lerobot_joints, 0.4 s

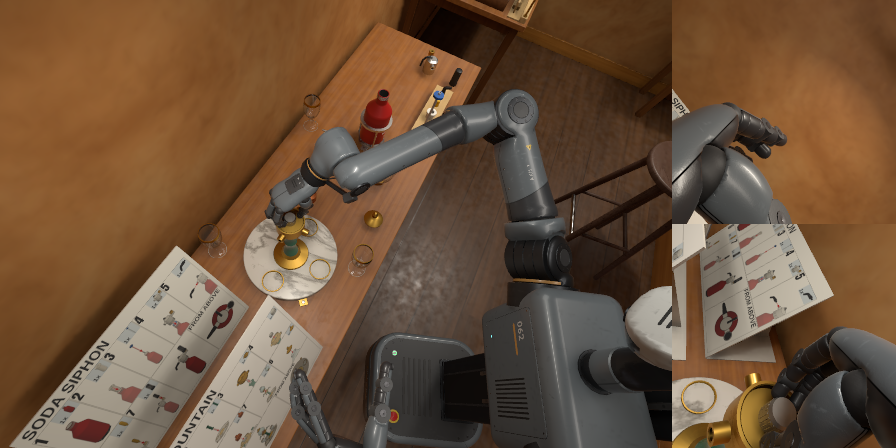R joints 117 91 -114 110 108 -43 6, 604 -291 255, 0 -1 -100, 88 48 0, 29, tips 16 24 124, 26 69 125, 6 69 125, -13 40 66. L joints 31 49 7 130 -114 49 -76, 476 55 496, 20 -98 7, -98 -20 -2, 96, tips 17 13 122, 29 -106 123, 6 -107 125, -18 -107 121. Torso joints 606. Base. Camera 537 85 1012, -5 -44 -90, -99 -10 10
{"right_j1.pos": 117.0, "right_j2.pos": 91.5, "right_j3.pos": -114.0, "right_j4.pos": 109.7, "right_j5.pos": 107.8, "right_j6.pos": -43.4, "right_j7.pos": 5.9, "right_grip.pos": 30, "right_thumb_x.pos": 16.5, "right_thumb_y.pos": 23.9, "right_thumb_z.pos": 123.5, "right_index_x.pos": 25.5, "right_index_y.pos": 69.0, "right_index_z.pos": 124.6, "right_middle_x.pos": 5.6, "right_middle_y.pos": 68.9, "right_middle_z.pos": 124.6, "right_ring_x.pos": -13.1, "right_ring_y.pos": 40.4, "right_ring_z.pos": 65.8, "left_j1.pos": 31.0, "left_j2.pos": 49.1, "left_j3.pos": 6.8, "left_j4.pos": 130.0, "left_j5.pos": -113.8, "left_j6.pos": 49.4, "left_j7.pos": -76.5, "left_grip.pos": 100, "left_thumb_x.pos": 16.8, "left_thumb_y.pos": 12.6, "left_thumb_z.pos": 122.0, "left_index_x.pos": 29.1, "left_index_y.pos": -106.0, "left_index_z.pos": 123.5, "left_middle_x.pos": 5.6, "left_middle_y.pos": -106.9, "left_middle_z.pos": 124.6, "left_ring_x.pos": -18.0, "left_ring_y.pos": -107.0, "left_ring_z.pos": 121.0, "t1.pos": 606.1, "forward.pos": 0.0, "left.pos": 0.0, "turn_left.pos": 0.0}

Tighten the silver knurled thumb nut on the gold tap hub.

{"right_j1.pos": 96.4, "right_j2.pos": 81.9, "right_j3.pos": -87.9, "right_j4.pos": 85.6, "right_j5.pos": 137.0, "right_j6.pos": -68.2, "right_j7.pos": -54.5, "right_grip.pos": 29, "right_thumb_x.pos": 16.6, "right_thumb_y.pos": 24.0, "right_thumb_z.pos": 123.6, "right_index_x.pos": 25.2, "right_index_y.pos": 67.8, "right_index_z.pos": 124.5, "right_middle_x.pos": 5.6, "right_middle_y.pos": 69.0, "right_middle_z.pos": 124.6, "right_ring_x.pos": -13.1, "right_ring_y.pos": 40.4, "right_ring_z.pos": 66.8, "left_j1.pos": 31.0, "left_j2.pos": 49.2, "left_j3.pos": 6.8, "left_j4.pos": 129.9, "left_j5.pos": -113.7, "left_j6.pos": 49.3, "left_j7.pos": -76.6, "left_grip.pos": 100, "left_thumb_x.pos": 16.8, "left_thumb_y.pos": 12.6, "left_thumb_z.pos": 122.0, "left_index_x.pos": 29.1, "left_index_y.pos": -105.9, "left_index_z.pos": 123.5, "left_middle_x.pos": 5.6, "left_middle_y.pos": -106.9, "left_middle_z.pos": 124.6, "left_ring_x.pos": -18.0, "left_ring_y.pos": -107.0, "left_ring_z.pos": 121.0, "t1.pos": 605.5, "forward.pos": 0.0, "left.pos": 0.0, "turn_left.pos": 0.0}
